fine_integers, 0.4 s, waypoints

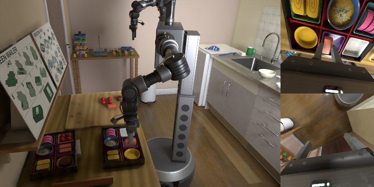R 364 -483 348, 0 0 -100, 0 100 0, 110. L 218 685 61, 0 0 -100, 30 -95 0, 27. Base. Camera 79 1567 753, 9 -90 -43, -99 -11 2
36445,-48261,34821,0,-31415,-4,11000,21836,68520,6146,31024,4745,-32,2654,0,0,0

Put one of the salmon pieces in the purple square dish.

36461,-48288,34814,0,-31416,-4,11000,21818,68550,4417,31049,4614,5,2560,1,1,-7
